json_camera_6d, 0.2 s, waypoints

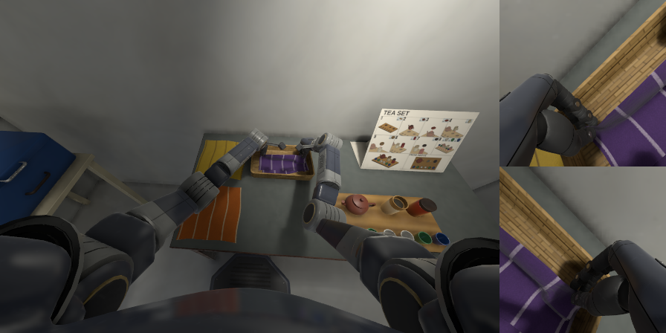R 274 -63 866, 0 56 83, -13 -82 56, 0, tips 14 38 126, 23 53 126, 7 53 126, -10 43 56, -22 42 51. L 70 -75 874, 0 56 83, -25 80 -54, 0, tips 16 -35 124, 25 -46 124, 7 -46 124, -10 -43 56, -22 -42 51. Base. Head 3 56. Camera 740, 0 -56 -83
{"right": {"position": [0.274, -0.063, 0.866], "rotation": [-0.992, 0.107, -0.071, -0.129, -0.822, 0.555], "gripper": 0.000, "thumb": [0.014, 0.038, 0.126], "index": [0.023, 0.053, 0.126], "middle": [0.007, 0.053, 0.126], "ring": [-0.010, 0.043, 0.056], "little": [-0.022, 0.042, 0.051]}, "left": {"position": [0.070, -0.075, 0.874], "rotation": [0.968, 0.208, -0.139, -0.250, 0.803, -0.541], "gripper": 0.000, "thumb": [0.016, -0.035, 0.124], "index": [0.025, -0.046, 0.124], "middle": [0.007, -0.046, 0.124], "ring": [-0.010, -0.043, 0.056], "little": [-0.022, -0.042, 0.051]}, "base": [0.000, 0.000, 0.000], "head": [0.050, 0.976]}

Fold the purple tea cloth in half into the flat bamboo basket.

{"right": {"position": [0.274, -0.062, 0.879], "rotation": [-0.992, 0.108, -0.070, -0.129, -0.823, 0.553], "gripper": 0.000, "thumb": [0.018, 0.065, 0.115], "index": [0.021, 0.040, 0.121], "middle": [0.005, 0.041, 0.120], "ring": [-0.010, 0.042, 0.056], "little": [-0.021, 0.042, 0.052]}, "left": {"position": [0.070, -0.072, 0.887], "rotation": [0.968, 0.208, -0.139, -0.251, 0.804, -0.540], "gripper": 0.000, "thumb": [0.018, -0.057, 0.116], "index": [0.020, -0.038, 0.121], "middle": [0.005, -0.038, 0.119], "ring": [-0.010, -0.043, 0.056], "little": [-0.022, -0.042, 0.051]}, "base": [0.000, 0.000, 0.000], "head": [0.049, 0.976]}
